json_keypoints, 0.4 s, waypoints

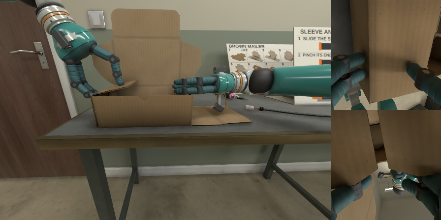R 525 -68 888, 3 100 -6, -99 4 13, 38, tips 0 -27 145, 12 29 146, -12 28 147. L 504 122 890, -1 -50 -87, -2 -87 50, 52, tips 0 35 145, 12 -34 147, -12 -34 147. Base. Head -4 20. Camera 186 -6 940, 94 -6 -34, -7 -100 0
{"right": {"points": [520.6, -187.8, 894.8, 553.5, -69.3, 884.0, 495.7, -66.9, 891.5], "thumb": [0.0, -27.0, 144.7], "index": [11.5, 28.9, 146.3], "middle": [-11.5, 28.0, 146.6]}, "left": {"points": [505.0, 182.2, 993.6, 503.7, 91.1, 907.7, 505.0, 153.4, 871.7], "thumb": [0.0, 35.1, 144.8], "index": [11.5, -33.9, 146.7], "middle": [-11.5, -33.9, 146.7]}, "base": [0.0, 0.0, 0.000], "head": [-0.068, 0.350]}

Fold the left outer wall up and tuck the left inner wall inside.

{"right": {"points": [522.1, -188.3, 889.7, 555.9, -69.8, 878.6, 496.4, -67.3, 887.0], "thumb": [0.0, -29.4, 145.0], "index": [11.5, 28.1, 146.3], "middle": [-11.5, 28.2, 146.6]}, "left": {"points": [503.9, 172.0, 985.1, 502.6, 86.5, 893.5, 503.8, 151.1, 861.5], "thumb": [0.0, 35.3, 144.9], "index": [11.5, -34.4, 146.8], "middle": [-11.5, -34.6, 146.7]}, "base": [0.0, -0.1, 0.000]}
